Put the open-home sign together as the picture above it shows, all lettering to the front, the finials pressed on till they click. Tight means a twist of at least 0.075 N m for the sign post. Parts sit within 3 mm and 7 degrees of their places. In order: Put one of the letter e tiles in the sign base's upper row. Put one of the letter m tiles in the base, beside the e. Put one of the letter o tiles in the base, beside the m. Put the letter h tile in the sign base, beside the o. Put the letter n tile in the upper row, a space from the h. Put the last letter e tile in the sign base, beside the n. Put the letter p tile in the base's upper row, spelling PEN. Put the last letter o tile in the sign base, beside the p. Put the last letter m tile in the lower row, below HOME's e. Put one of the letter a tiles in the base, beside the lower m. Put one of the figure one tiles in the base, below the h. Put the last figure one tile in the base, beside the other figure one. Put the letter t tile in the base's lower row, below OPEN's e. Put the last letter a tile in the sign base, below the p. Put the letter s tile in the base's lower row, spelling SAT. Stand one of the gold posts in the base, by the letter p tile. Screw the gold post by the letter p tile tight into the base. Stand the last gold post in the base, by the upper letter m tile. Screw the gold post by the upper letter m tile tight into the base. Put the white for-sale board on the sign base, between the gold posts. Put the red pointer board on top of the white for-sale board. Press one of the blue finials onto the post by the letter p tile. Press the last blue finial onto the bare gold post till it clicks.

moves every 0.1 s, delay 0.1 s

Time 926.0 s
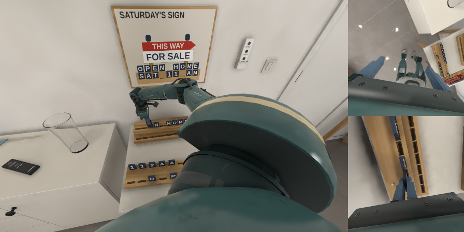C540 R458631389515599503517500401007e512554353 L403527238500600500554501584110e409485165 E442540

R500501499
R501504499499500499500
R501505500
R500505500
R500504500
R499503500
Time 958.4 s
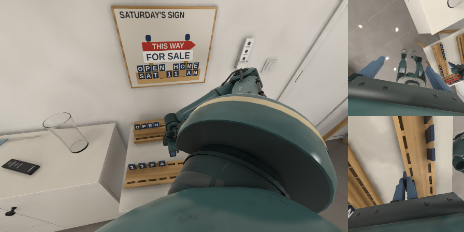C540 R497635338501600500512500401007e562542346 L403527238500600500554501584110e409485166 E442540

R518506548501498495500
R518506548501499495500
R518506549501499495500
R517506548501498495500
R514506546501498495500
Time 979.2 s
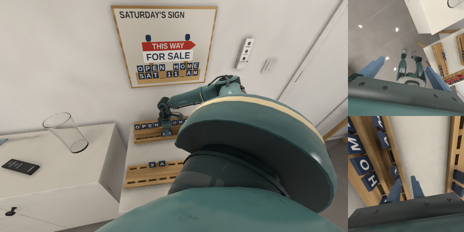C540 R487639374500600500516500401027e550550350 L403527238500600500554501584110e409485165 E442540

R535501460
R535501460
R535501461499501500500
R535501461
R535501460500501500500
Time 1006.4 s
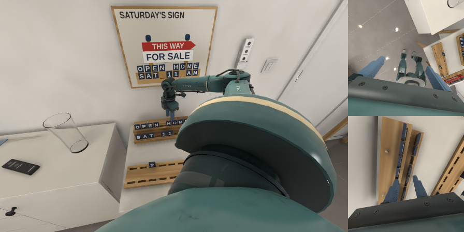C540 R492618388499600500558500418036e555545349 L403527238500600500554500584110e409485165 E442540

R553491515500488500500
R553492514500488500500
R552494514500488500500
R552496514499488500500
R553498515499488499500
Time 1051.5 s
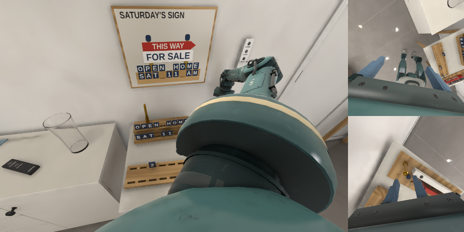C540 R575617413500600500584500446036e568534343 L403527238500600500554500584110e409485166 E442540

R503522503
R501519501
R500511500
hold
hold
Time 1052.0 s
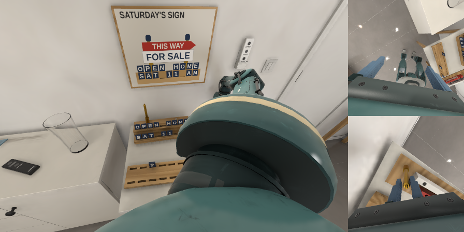C540 R576627414500600500584500446023e562543346 L403527238500600500554500584110e409485165 E442540

R500500500500500500477
hold
hold
hold
R500499500500499500500
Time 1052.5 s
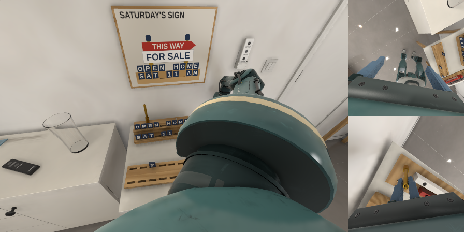C540 R576627414500600500584500445014e562543346 L403527238500600500554501584110e409485165 E442540

R500489500500496500500
R500475500500493500500
R500459499500489500500
R499449499499486500500
R492449499499484501500
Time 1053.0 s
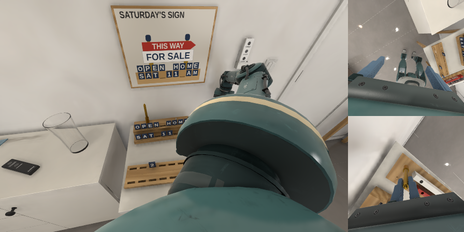C540 R576617414500600500589500455014e567536344 L403527238500600500554501584110e409485165 E442540

R481457499500482501500
R466472498500482500500e508491494
R453486498500483500500
R446495498500484501500
R445499497499484501500
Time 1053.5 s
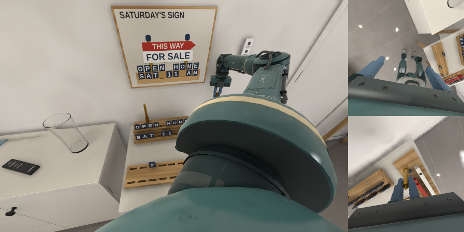C540 R562597414500600500599500487014e572529340 L403527238500600500554501584110e409485166 E442540

R445501497500484500500
R445501497500485500500
R444501497500485501500
R445501498500484501500
R448502498500485500500
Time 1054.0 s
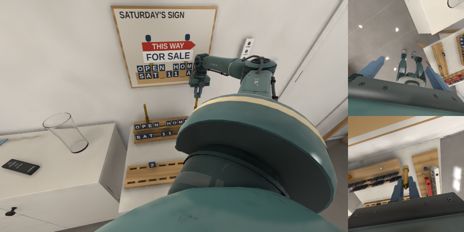C540 R531597412500600500599500517014e565535344 L403527238500600500554501584110e409485165 E442540

R450504497500486500500
R455508497500487500500
R462511498499489500500
R473514499500492500500
R483515499500494501500
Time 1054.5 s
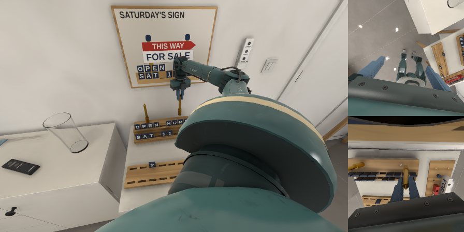C540 R506600410500600499591500542014e552546351 L403527238500600500554501584110e409485165 E442540

R493510499
R498503500
hold
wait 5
R501499500
hold
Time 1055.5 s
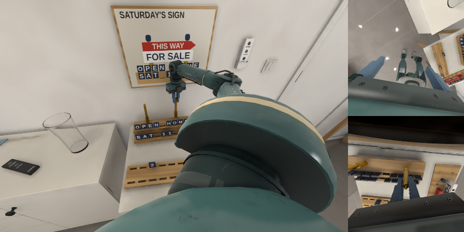C540 R501604410499600499588501547014e549548351 L403527238500600500554501584110e409485165 E442540

R500499500
hold
hold
R500501499
R501502499
R502503500
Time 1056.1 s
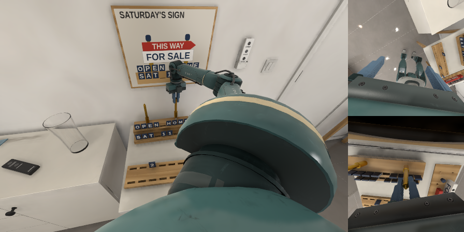C540 R501604410499600499588501547014e549548351 L403527238500600500554501584110e409485165 E442540

R501503500
R500503500
R499502500
R500502500
R500503500500503499500
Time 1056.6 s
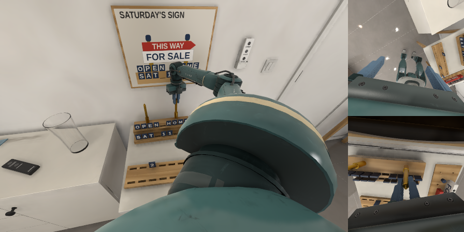C540 R501606410499600499589501547014e549549351 L403527238500600500554501584110e409485165 E442540

R500503500501520500500
R499503500501537500500
R500503500500545500500
R500503499500546500500
R500501500501546500500
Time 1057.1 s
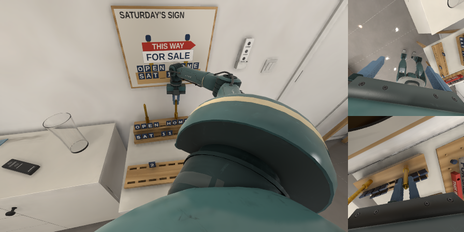C540 R501608410500600499600500501014e548549351 L403527238500600500554501584110e409485166 E442540

R500500500501547500500
R500501500501547500500
R500502500501546500500
R500503500500546500500
R500503500500547501500
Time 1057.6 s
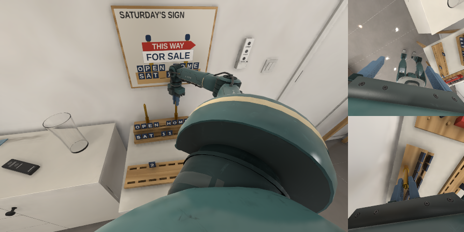C540 R501609410500600500556500417014e549550351 L403527238500600500554501584110e409485165 E442540

R500503501501547500500
R500503501501543500500
R500503501500526500500
R500503501500509500500
hold
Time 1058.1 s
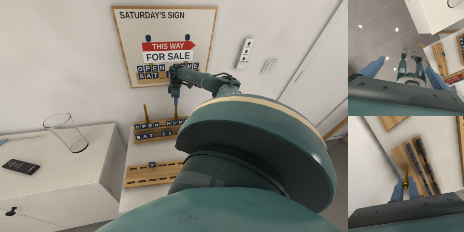C540 R501609410500600499491499400014e548550351 L403527238500600500554500584110e409485166 E442540

hold
R500500501500500500500
hold
hold
hold
R500500500500500500500
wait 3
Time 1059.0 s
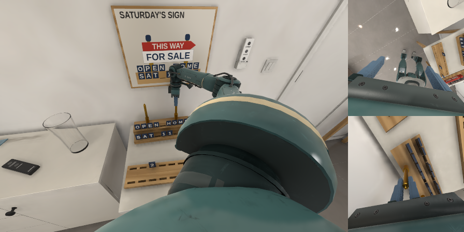C540 R501609410500600499490499401014e548550351 L403527238500600500554501584110e409485165 E442540

R500500500500496500510
R500502500500476500508
R500503500500455500500
R500502500500447500500
R500501500499445500500
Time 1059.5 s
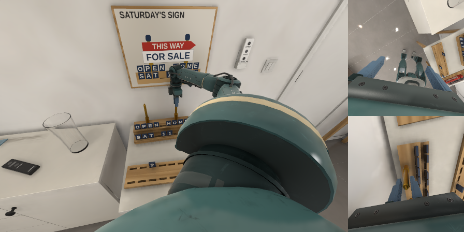C540 R501610410500600500525500403022e548550351 L403527238500600500554501584110e409485165 E442540

R500500500499445500500
R499500500500445500500
R500500500500446500500
R500500500499446499500
R500500500499445499500
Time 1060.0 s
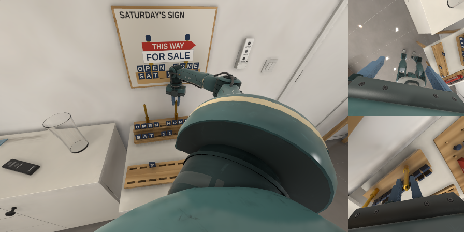C540 R501610410500600500599500484022e549550351 L403527238500600500554501584110e409485165 E442540

R500500500500453500478
R500500500500492500500
R500500500500533500500
R499500499500551501500
R499500499501555500500
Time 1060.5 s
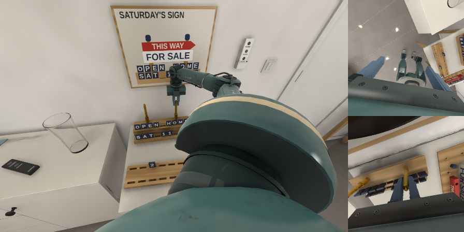C540 R501610410500600500600500509015e548550351 L403527238500600500554501584110e409485165 E442540

R499500499501555500500
R499500499500555500500
R498500500500555500500
R498500500501555500500
R498500500501555500500
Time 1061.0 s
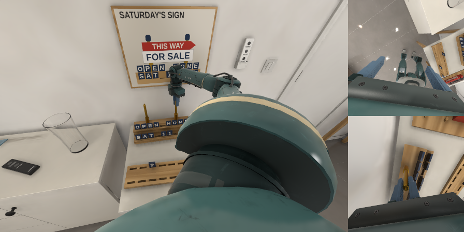C540 R501610410500600499557500418014e548550351 L403527238500600500554501584110e409485165 E442540

R498500500501547500510
R498500500501508500508
R498500500500467500500
R500500500500449500500
R501500500500446500500
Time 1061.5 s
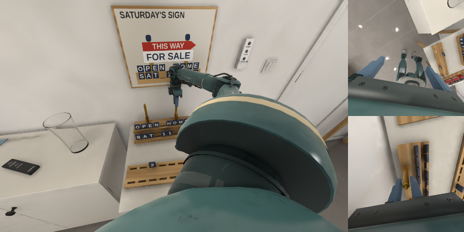C540 R501610410500600500535500406022e548551351 L403527238500600500554501584110e409485165 E442540

R501500500500445499500
R500500500499445499500
R500500500499445500500
R500500500499446500500
R500500500500446500500
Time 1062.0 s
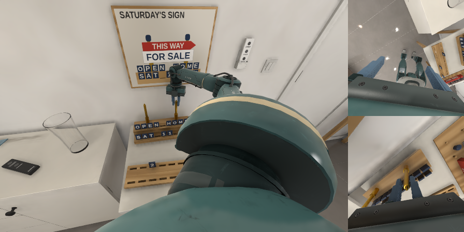C540 R501610410500600500599500484022e549550351 L403527238500600500554501584110e409485165 E442540

R499500500500453500478
R500500500500491500500
R500500500500533500500
R499500500500552500500
R499500500500555500500
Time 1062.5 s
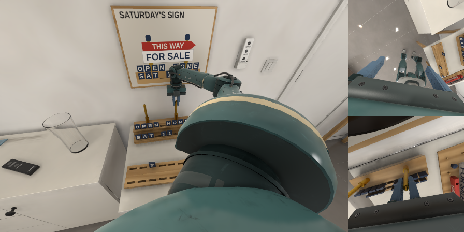C540 R501610410500600500600500498014e549550351 L403527238500600500554501584110e409485165 E442540

R499500500501555500500
R499500500501555500500
R499500500501554500500
R498500500501554500500
R498500500501555500500
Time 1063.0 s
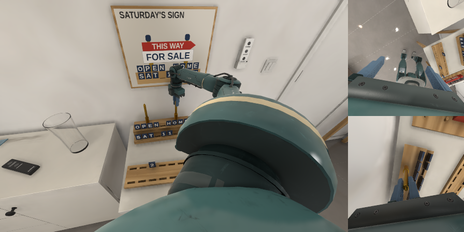C540 R501610410500600499557500418014e548551351 L403527238500600500554501584110e409485165 E442540

R498500500501547500510
R498499500500508500508
R500500500500467500500
R501500500500449500500
R501500500500446500500
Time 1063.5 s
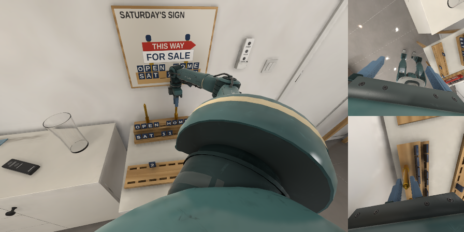C540 R501610410500600500535500406022e548551351 L403527238500600500554501584110e409485165 E442540

R500500500500445500500
R500500500500445499500
R500500500499446499500
R500500500499446500500
R500500500499445500500
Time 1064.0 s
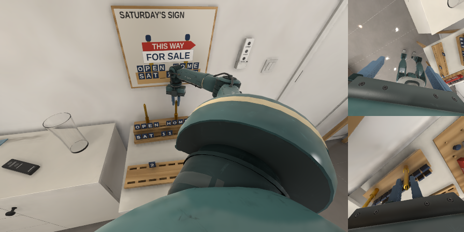C540 R501610410500600500599500484022e548550351 L403527238500600500554501584110e409485165 E442540

R500500500500453500478
R500500500500492500500
R500500500500533500500
R499500500500551500500
R499500500501555500500
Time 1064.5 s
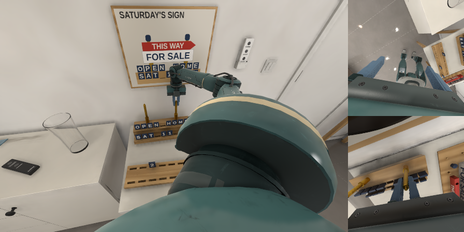C540 R501610410500600500600501509014e548550351 L403527238500600500554501584110e409485165 E442540

R499500500501555500500
R499500500501555500500
R499500500501554500500
R499500500501554500500
R499500500501555500500
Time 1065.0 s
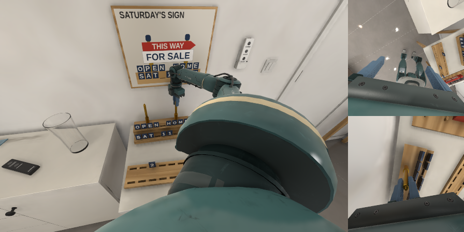C540 R501610410500600500548500412014e548551351 L403527238500600500554501584110e409485165 E442540

R499500500501547500510
R499500500500508500508
R499500500500467500500
R500500500500449500500
R501499501500445500500
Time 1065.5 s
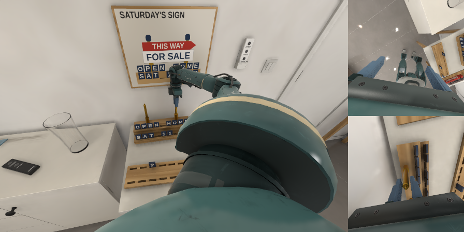C540 R501610410500600500535500406022e548551351 L403527238500600500554501584110e409485165 E442540

R500499500500445500500
R500500500500446499500
R500501500499445499500
R500501500499445500500
R500500500499445500500
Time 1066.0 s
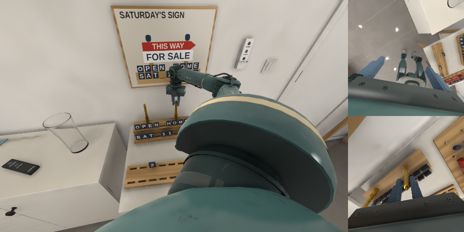C540 R501610410500600500599500484022e548551351 L403527238500600500554501584110e409485165 E442540

R501499500500453500478
R500500500500492500500
R500500500500534500500
R499500500500552500500
R499500500501554500500
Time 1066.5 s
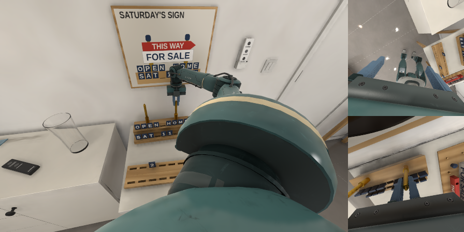C540 R501610410499600499600501498014e548550351 L403527238500600500554501584110e409485165 E442540

R499500500501555500500
R499500500501555500500
R499500500501554500500
R499500500501554500500
R498500500500555500500
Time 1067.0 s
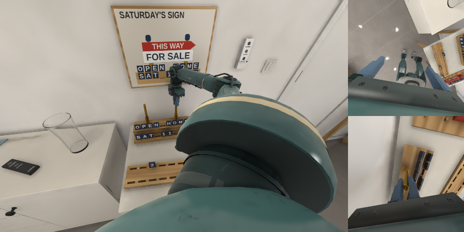C540 R501610410500600500548500412014e549551351 L403527238500600500554501584110e409485165 E442540

R498500500501551500500
R498500500501531500500
hold
hold
hold
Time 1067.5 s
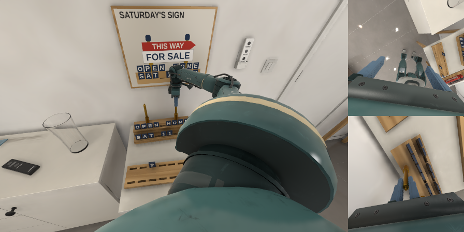C540 R501610410500600499490499400014e548551351 L403527238500600500554501584110e409485165 E442540

R500500500500500500500
hold
hold
hold
R500500500500500500500
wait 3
R499500500500476500510
R499500500500453500508
R499500500500446500500
R500500500499446500500
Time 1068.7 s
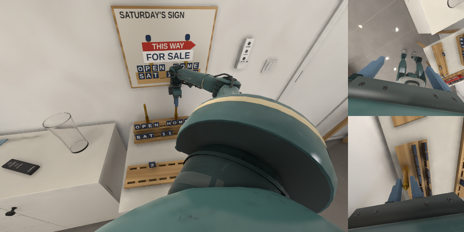C540 R501610410500600500525500403022e549551351 L403527238500600500554501584110e409485165 E442540

R500500500499445500500
R500500500499445500500
R500499500500446500500
R500500500500446500500
R501500500500445499500
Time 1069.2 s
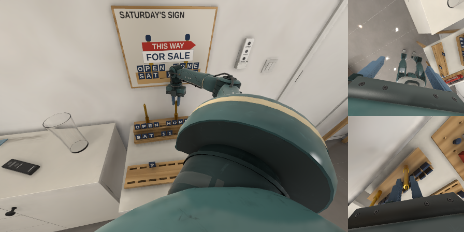C540 R501610410499600500593500464022e549550351 L403527238500600500554501584110e409485165 E442540

R500500500499453499478
R500500500500492500500
R500500500500533500500
R500500500500551500500
R500500500501555500500
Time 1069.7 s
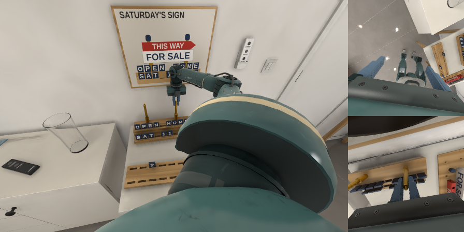C540 R501610410500600500600500509014e549550351 L403527238500600500554501584110e409485165 E442540

R500500500501555500500
R500500500501555500500
R500500500501554500500
R500500500501554500500
R500500500501555500500
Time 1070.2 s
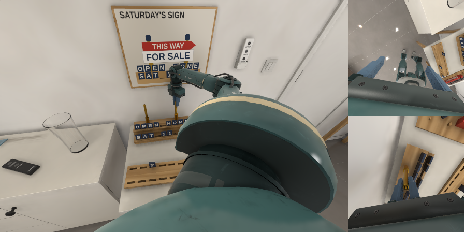C540 R501610410500600500557500418014e549551351 L403527238500600500554501584110e409485165 E442540

R500500500501547500510
R500500500500508500508
R500500500500467500500
R500500500500449500500
R500500500500445500500
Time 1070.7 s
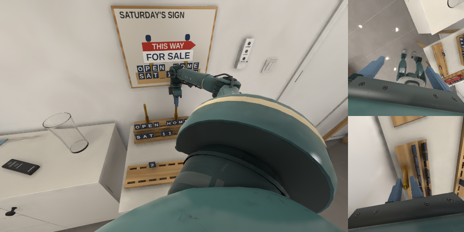C540 R501610410500600499516499401022e549551351 L403527238500600500554501584110e409485165 E442540

R500500500500445500500
R500500500500446500500
R500500500499446499500
R500500500499445499500
R500500500500445500500
